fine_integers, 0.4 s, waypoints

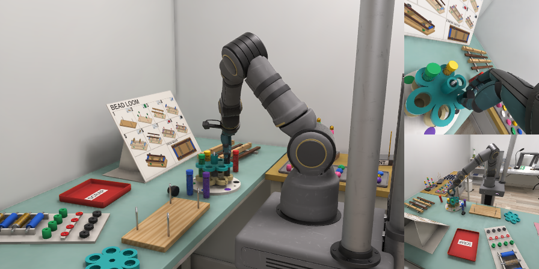R 407 -328 114, 1 0 -100, 36 -93 0, 17, tips 13 25 104, 18 53 105, 3 55 105. Base. Camera -102 894 501, 43 -87 -23, -90 -44 -1
40671,-32811,11393,30870,5747,86,1673,1287,2477,10391,1777,5347,10503,297,5472,10502,0,0,0

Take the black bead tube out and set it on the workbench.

40724,-32848,16487,30849,5767,92,173,1388,3583,10093,1744,4592,10289,403,4988,10305,7,2,-4
